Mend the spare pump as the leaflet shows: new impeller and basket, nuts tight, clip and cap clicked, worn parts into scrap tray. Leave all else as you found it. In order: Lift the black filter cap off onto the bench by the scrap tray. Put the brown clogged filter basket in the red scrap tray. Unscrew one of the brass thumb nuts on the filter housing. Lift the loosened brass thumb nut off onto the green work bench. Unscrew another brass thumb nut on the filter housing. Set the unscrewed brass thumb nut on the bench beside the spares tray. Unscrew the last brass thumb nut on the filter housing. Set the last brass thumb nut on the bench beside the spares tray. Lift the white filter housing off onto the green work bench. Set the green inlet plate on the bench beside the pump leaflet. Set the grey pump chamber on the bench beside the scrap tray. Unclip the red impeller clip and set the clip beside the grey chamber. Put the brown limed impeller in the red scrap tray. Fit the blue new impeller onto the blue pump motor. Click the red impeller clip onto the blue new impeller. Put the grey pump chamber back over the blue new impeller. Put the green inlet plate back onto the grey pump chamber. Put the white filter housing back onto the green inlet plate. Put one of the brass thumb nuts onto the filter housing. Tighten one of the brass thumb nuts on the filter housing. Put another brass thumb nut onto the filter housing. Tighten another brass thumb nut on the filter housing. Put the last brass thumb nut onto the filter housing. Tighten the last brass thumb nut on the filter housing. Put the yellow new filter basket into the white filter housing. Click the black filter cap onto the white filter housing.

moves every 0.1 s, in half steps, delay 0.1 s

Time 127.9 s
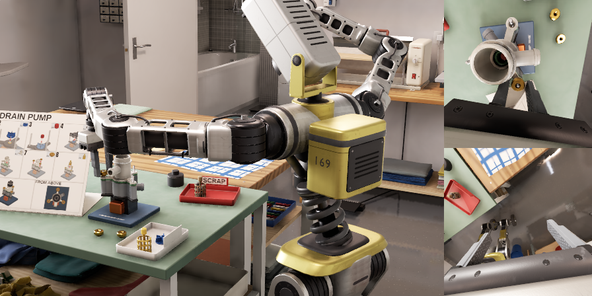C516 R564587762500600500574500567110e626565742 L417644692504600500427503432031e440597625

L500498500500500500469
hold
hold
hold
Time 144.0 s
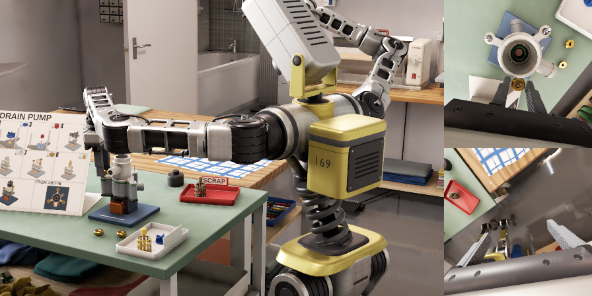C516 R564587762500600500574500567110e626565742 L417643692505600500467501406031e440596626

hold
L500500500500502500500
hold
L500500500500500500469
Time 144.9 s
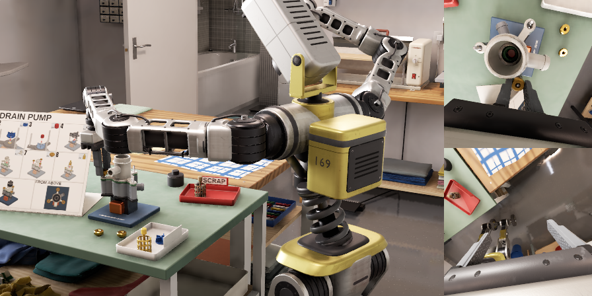C516 R564587762500600500574500567110e626565742 L417643692505600500451502413023e440596626

L502500501497412501500
L502500501496394500500
L502498501494390499500
L502498501493390501500
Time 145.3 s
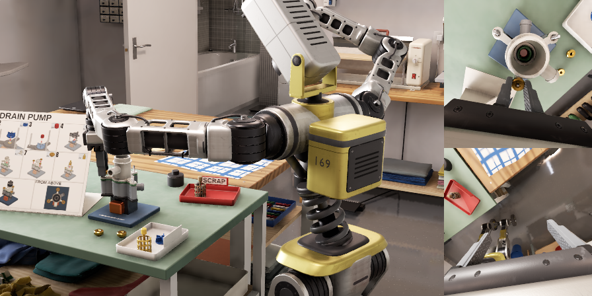C516 R564587762500600500574500567110e626565742 L417643692504600501493501400023e440597625

L502498501493390501500
L502498501494388499500
L502498501494388499500
L502498501494390499500
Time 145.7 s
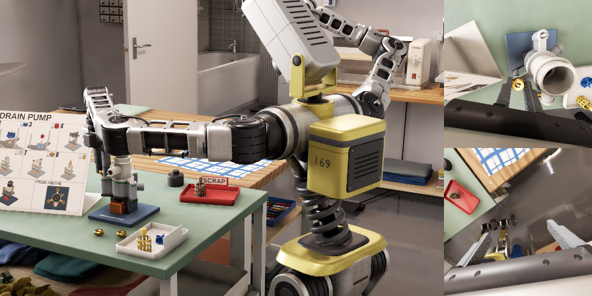C516 R564587762500600500574500567110e626565742 L417643692504600501577498436023e440597625

L502498501493390496500
L502496501495388497500e500492504
L501496503495388497500
L501496503495390497500
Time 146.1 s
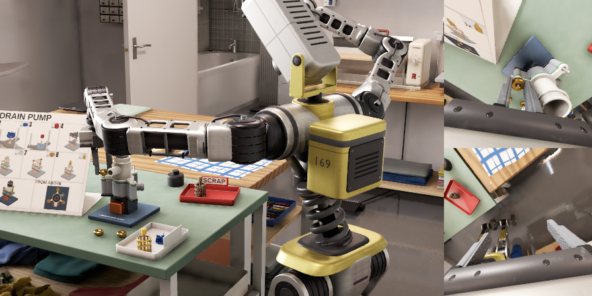C516 R564587762500600500574500567110e626565742 L417643692503600500599497514023e440597625

L501496503494390499500
L499496502496388500500
L499496502496388500500
L499494502496388500500
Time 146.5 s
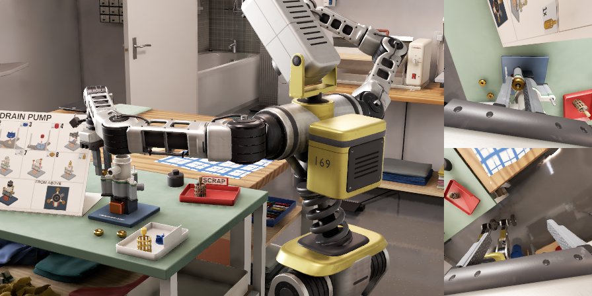C516 R564587762500600500574500567110e626565742 L417643692504600499555498583023e440597626

L499494502495390502500
L500494500495390502500
L500494500495388502500
L500498500496388500500
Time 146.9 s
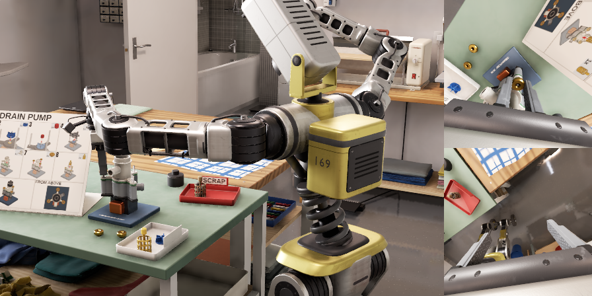C516 R564587762500600500574500567110e626565742 L417642692504600500475501597023e440597626

L500500500496396500500
L500500500496436500500
L500500500498478499500
hold
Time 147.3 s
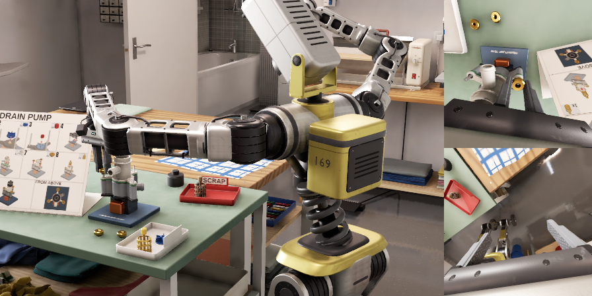C516 R564587762500600500574500567110e626565742 L417642692504600500419503558023e440597626

hold
L500476500
L500450500
L500432500
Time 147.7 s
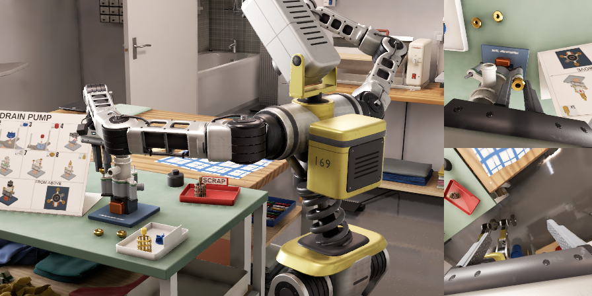C516 R564587762500600500574500567110e626565742 L417640692504600500418504557023e441596626

L505426498
L523434489503504504500
L545454480504510506500e492472454
L571484468502512505500e489482441
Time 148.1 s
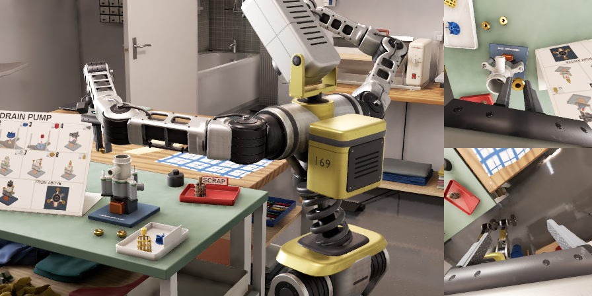C516 R564587762500600500574500567110e626565742 L418626692504600500418503558023e441590626

L591510460499512502500
L597524456498512499500
L597526456499512497500
L589540459498512499500
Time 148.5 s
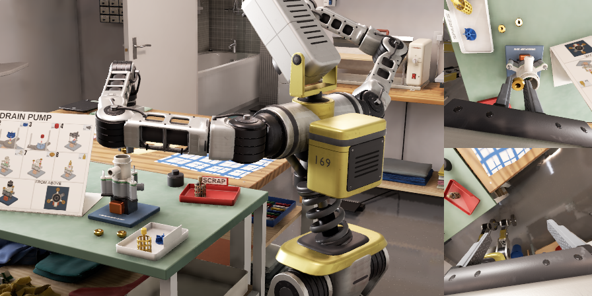C516 R564587762500600500574500567110e626565742 L437625683500600501425499566023e438589613

L580558464498512499500
L571574468498512499500
L565584472498512499500
L549592477498512499500
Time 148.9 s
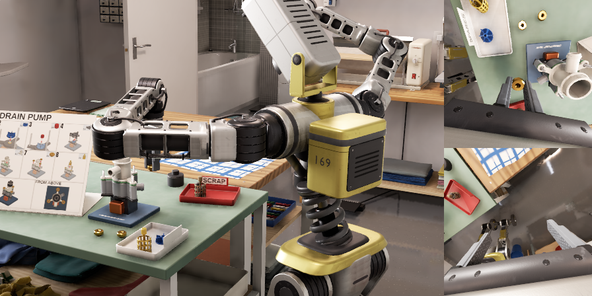C516 R564587762500600500574500567110e626565742 L455637675500600501431499572023e438595606

L535598484500512500500
L526596488500512500500
L521586490500510500500
L512572495500506500500
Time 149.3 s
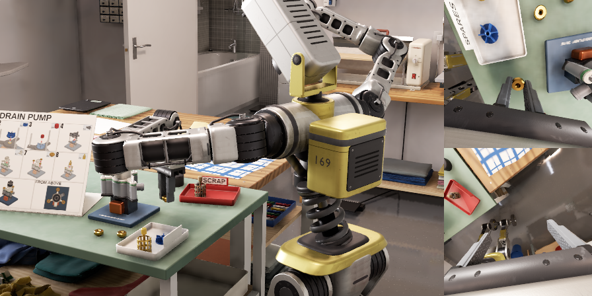C516 R564587762500600500574500567110e626564742 L463655672500600500437500577023e439603604

L505560498
L500546500
L500534500
L500516500
